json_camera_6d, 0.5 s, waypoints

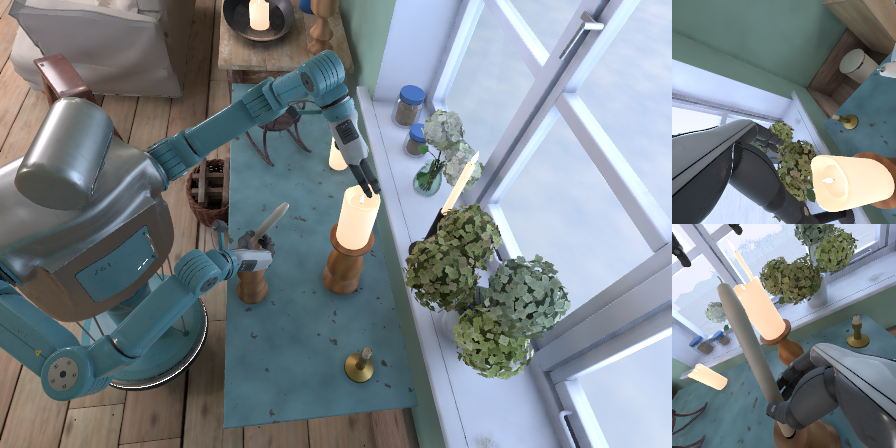R -186 33 991, -9 -47 88, 86 42 31, 13, tips 15 29 124, 22 59 126, 5 57 125. L 52 -113 893, 28 42 86, -38 -78 50, 96, tips 15 12 123, 21 -106 124, 4 -106 125. Camera 1898, 12 -58 -80
{"right": {"position": [-0.186, 0.033, 0.991], "rotation": [0.510, -0.777, -0.368, 0.856, 0.416, 0.308], "gripper": 0.013, "thumb": [0.015, 0.029, 0.124], "index": [0.022, 0.059, 0.126], "middle": [0.005, 0.057, 0.125]}, "left": {"position": [0.052, -0.113, 0.893], "rotation": [-0.883, 0.465, 0.059, -0.376, -0.778, 0.503], "gripper": 0.096, "thumb": [0.015, 0.012, 0.123], "index": [0.021, -0.106, 0.124], "middle": [0.004, -0.106, 0.125]}}

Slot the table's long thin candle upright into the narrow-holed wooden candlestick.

{"right": {"position": [-0.193, 0.031, 0.989], "rotation": [0.387, -0.830, -0.402, 0.922, 0.339, 0.189], "gripper": 0.001, "thumb": [0.018, 0.053, 0.116], "index": [0.020, 0.042, 0.119], "middle": [0.004, 0.051, 0.122]}, "left": {"position": [0.052, -0.113, 0.893], "rotation": [-0.883, 0.465, 0.059, -0.376, -0.778, 0.503], "gripper": 0.096, "thumb": [0.015, 0.013, 0.122], "index": [0.021, -0.106, 0.124], "middle": [0.004, -0.106, 0.125]}}
